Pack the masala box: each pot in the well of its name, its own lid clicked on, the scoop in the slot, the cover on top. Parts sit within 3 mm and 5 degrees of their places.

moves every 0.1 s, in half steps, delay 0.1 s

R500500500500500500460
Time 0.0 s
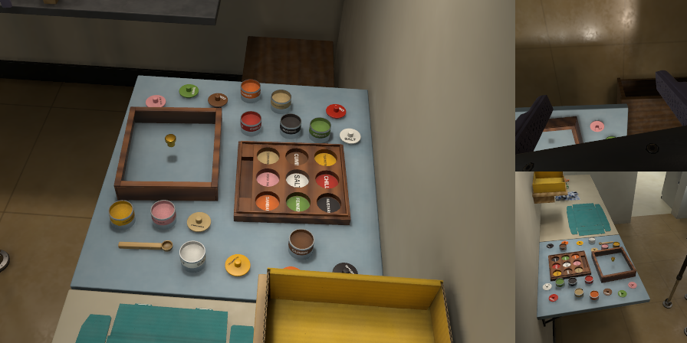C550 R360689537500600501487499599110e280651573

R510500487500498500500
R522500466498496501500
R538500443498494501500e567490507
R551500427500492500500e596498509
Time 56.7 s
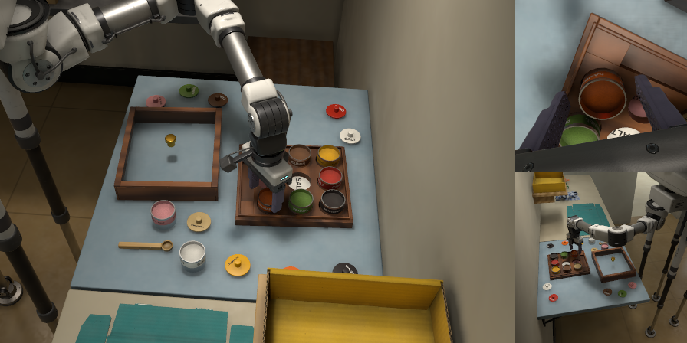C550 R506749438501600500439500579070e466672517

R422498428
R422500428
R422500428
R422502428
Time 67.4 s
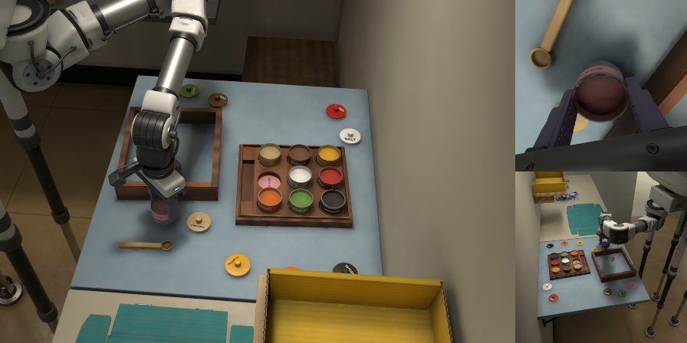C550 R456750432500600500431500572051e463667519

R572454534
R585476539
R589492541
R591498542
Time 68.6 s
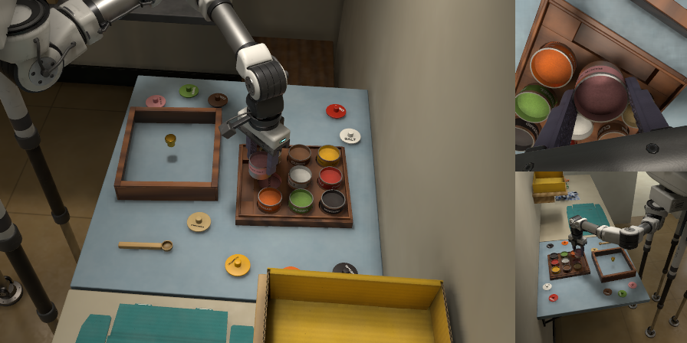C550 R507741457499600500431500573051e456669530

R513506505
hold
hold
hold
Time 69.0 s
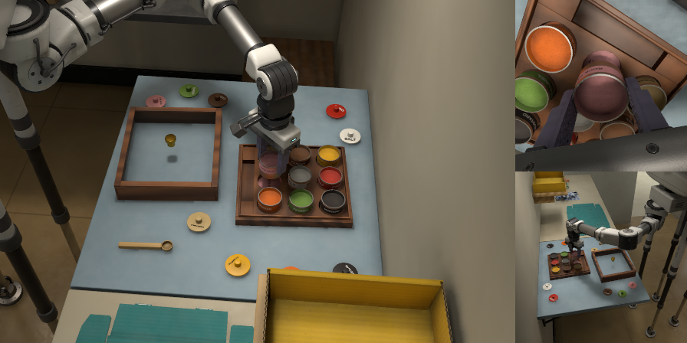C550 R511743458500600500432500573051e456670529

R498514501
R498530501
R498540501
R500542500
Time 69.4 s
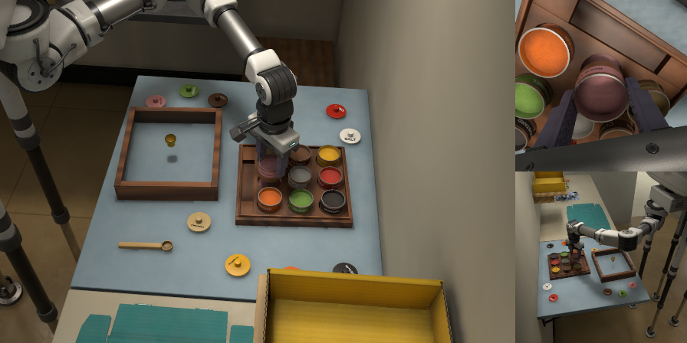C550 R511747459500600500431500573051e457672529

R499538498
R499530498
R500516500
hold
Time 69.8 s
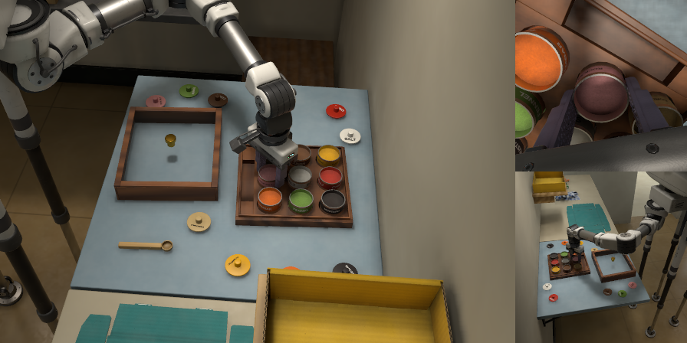C550 R511754459500600500431500573051e458676529

hold
R500500500500500500515
hold
hold
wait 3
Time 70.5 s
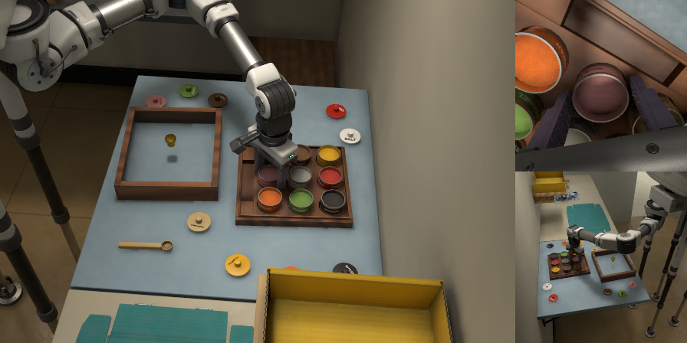C550 R511754459500600500431500573066e458676529

R500488500
R500466500
R490448493
R471440480
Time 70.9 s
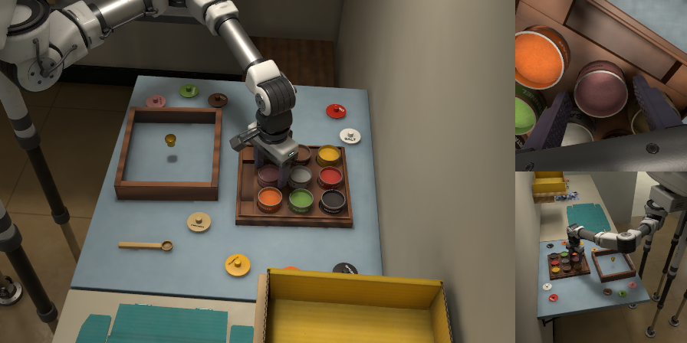C550 R511751458500600500431500573066e457674529

R451452463
R431476450
R418494440501498502500
R418500438
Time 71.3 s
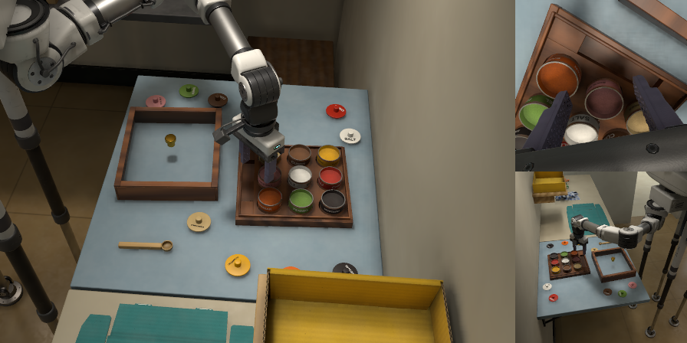C550 R501742451500600500431500573066e456668528

R418502438
R418504438e522504475
R425518444e526510469
R437544452
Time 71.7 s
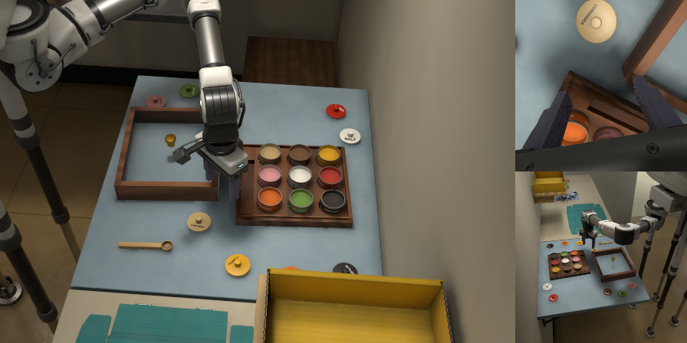C550 R483742438500600500431500572066e460667523

R457556467
R477550484
R493534494
R500516500
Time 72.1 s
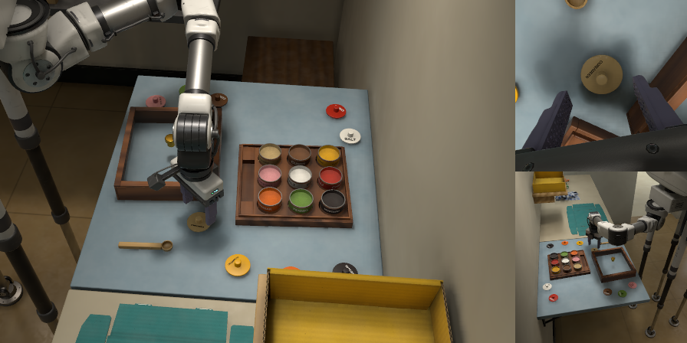C550 R473752430500600500431500572066e465671517

R500504500
hold
hold
R501512502500500500470
R501524502
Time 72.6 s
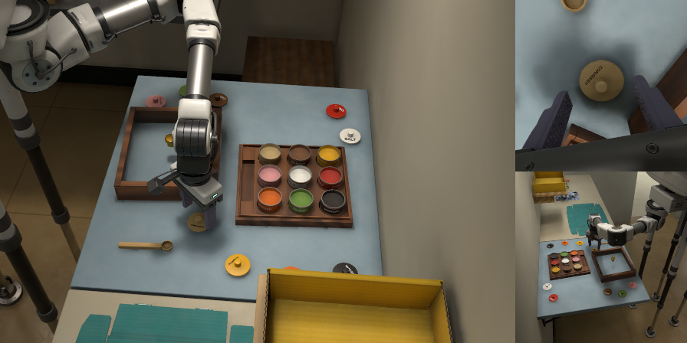C550 R473754430500600500431500572066e466672517

R500528500
R500526500
R500516500
hold
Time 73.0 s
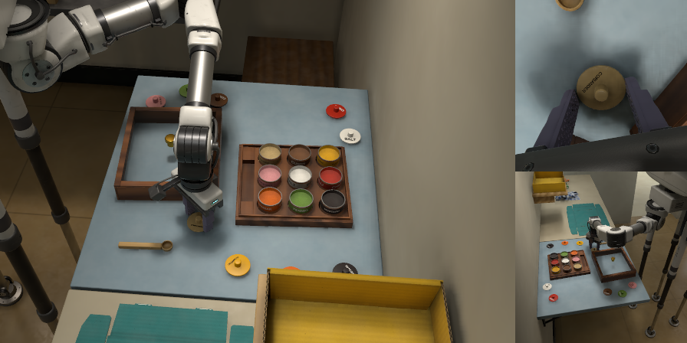C550 R473760430500600500431500572043e466675517

hold
hold
hold
R499504503500500500471
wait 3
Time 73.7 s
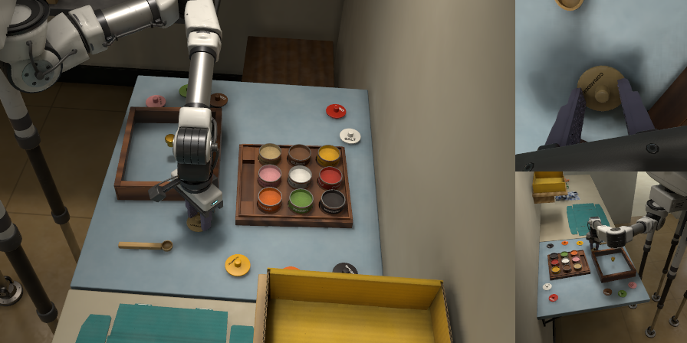C550 R473760430501600500431500572036e466675517

hold
hold
hold
hold
R503490501
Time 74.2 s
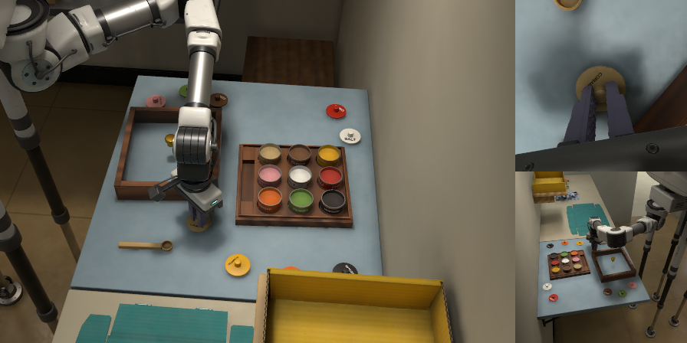C550 R473760430500600500431500572012e466675517

R506466504
R514440516
R527422532
R544426550
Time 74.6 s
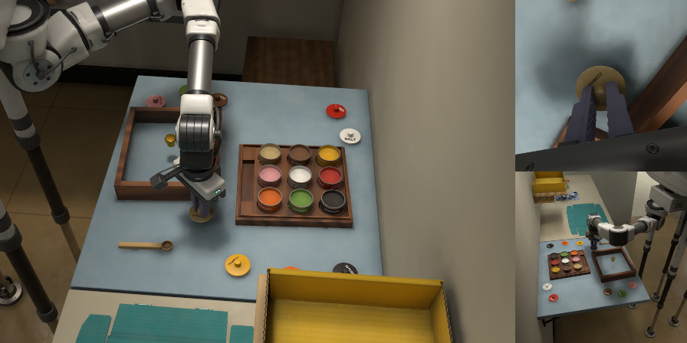C550 R475751433500600500431500572012e464671519

R559444568
R566466578
R569482581500502500500
R572492582
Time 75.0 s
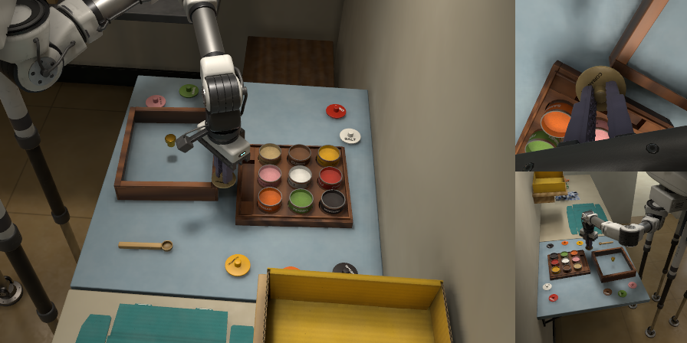C550 R488740448500600500431500572012e455665529

R573500584
R571504584
R570508583
R560510570
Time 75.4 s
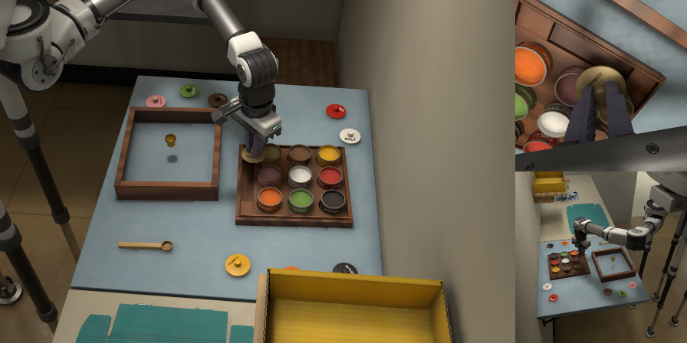C550 R503740466500600500431500573012e449667536

R544514550
R526514528
R511508510
hold
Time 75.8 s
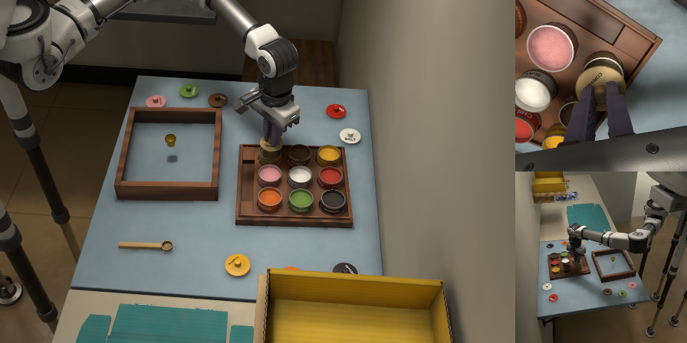C550 R512742475500600500431500573012e448670538

hold
hold
R496508500
R494516501
R496526500
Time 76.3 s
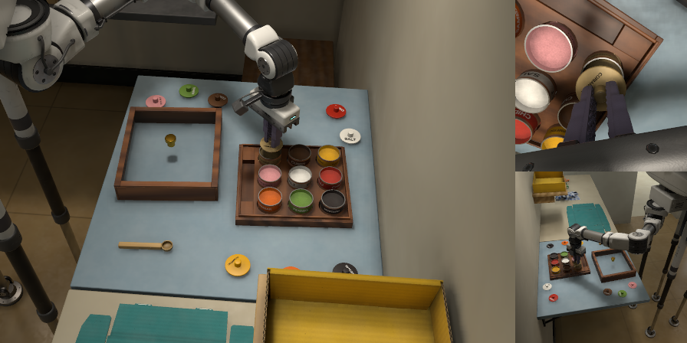C550 R511743475500600500431500573012e448670538

R497534499
R500540500
R500540500
R500534500
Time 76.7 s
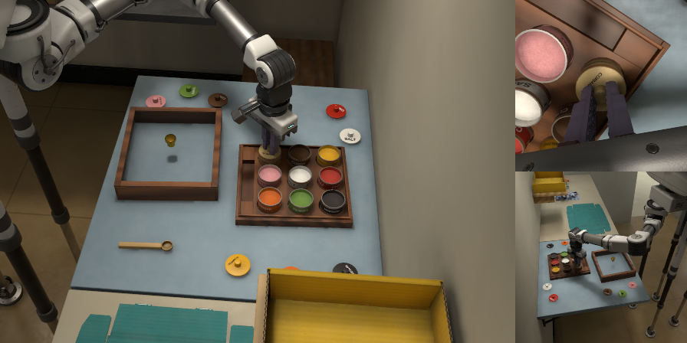C550 R511749475500600500431500573012e448673538

hold
hold
R500510500
R500490500
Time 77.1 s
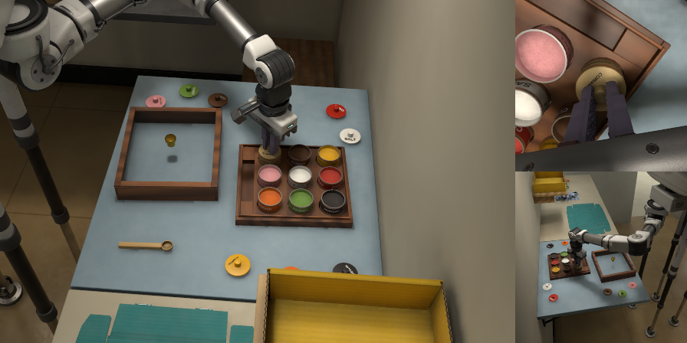C550 R511749475501600500431500573012e448673538

R500484500
hold
hold
hold
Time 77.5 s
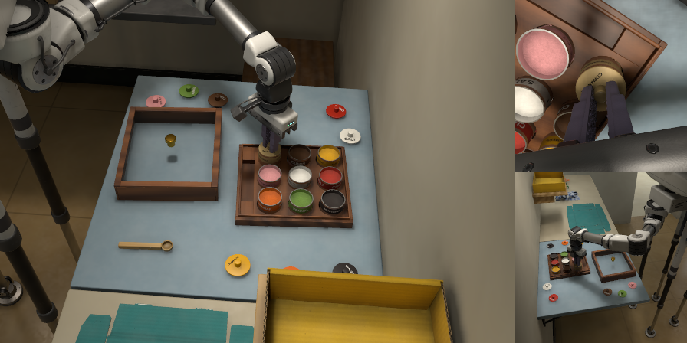C550 R511747475500600500431500573012e448672538

hold
hold
hold
hold
R500508500
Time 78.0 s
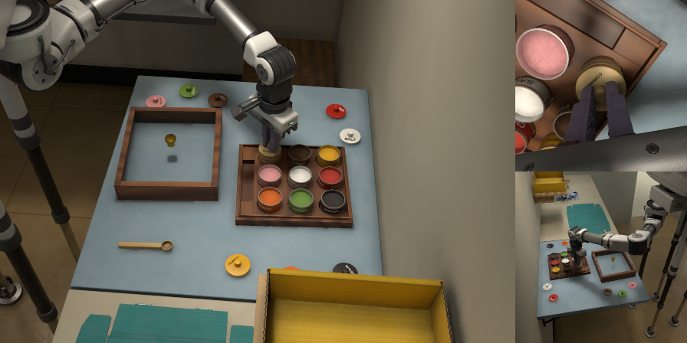C550 R511747475500600500431500573012e448672538

R500514500
R500510500
R500504500
R500500500
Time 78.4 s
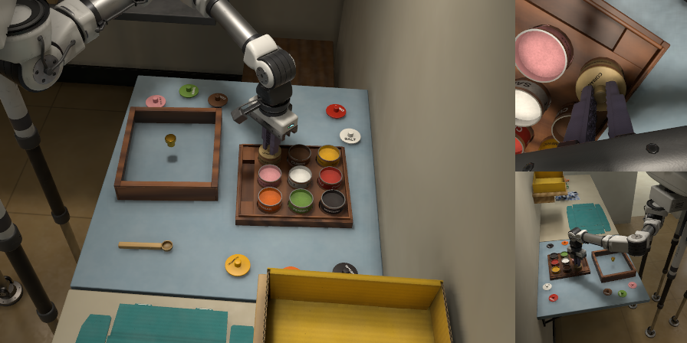C550 R511749475500600500431500573012e448673538

hold
R500500500500500500524
hold
hold
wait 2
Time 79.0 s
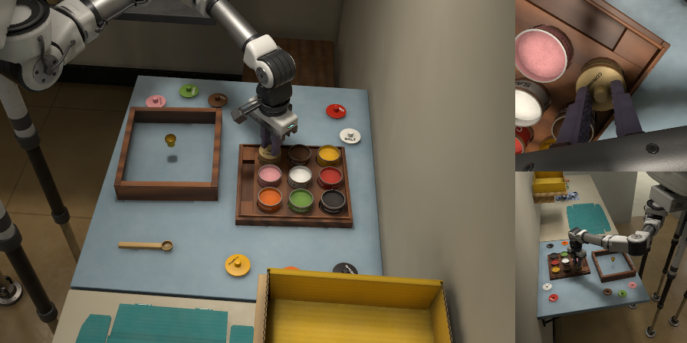C550 R511749475500600500431500573029e448673538

hold
R500496500
R500478500
R496460506
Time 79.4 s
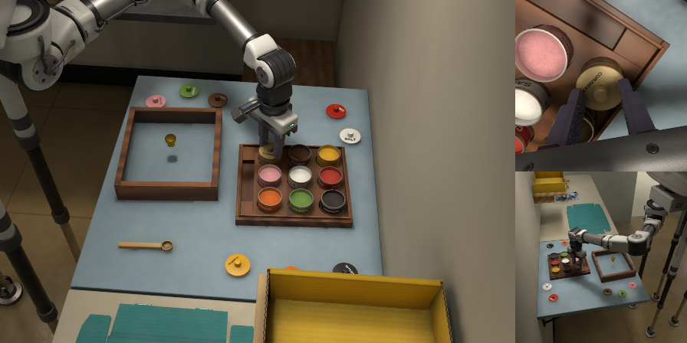C550 R511748475500600500431500573036e448673538

R478464534
R460476566500498500500
R449490582
R448498585
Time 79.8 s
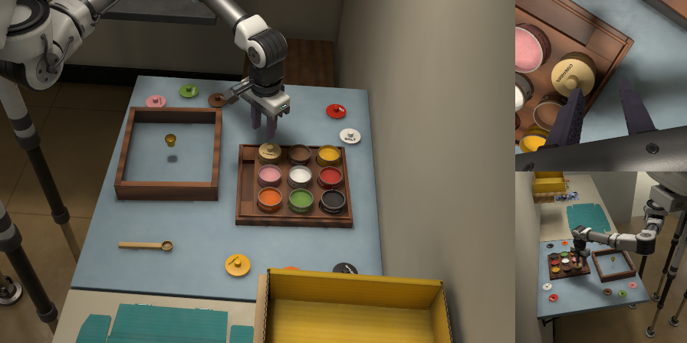C550 R505741485500600500431500572036e441669543

R448500585
R448500585
R448502585
R448504585
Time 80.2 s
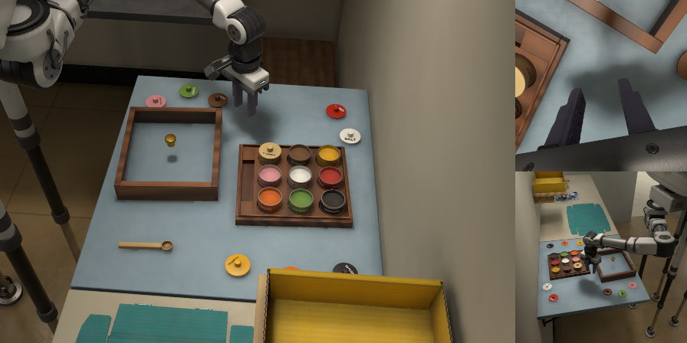C550 R494741503500600500431500572036e422668553

R448510585
R449520582500500500500
R452534574
R461546564e444532512
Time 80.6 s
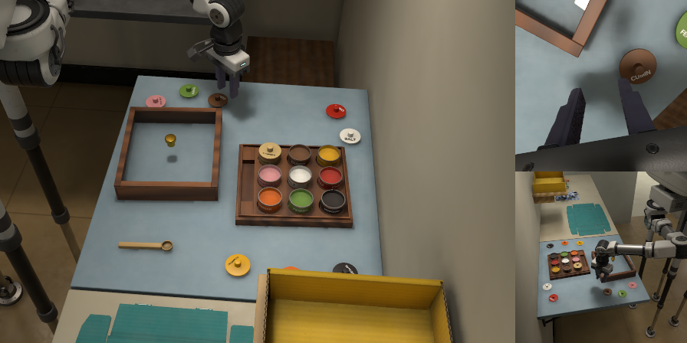C550 R482745521500600500431500572036e404669558

R474548540e468532508
R488542518
R496524506
hold
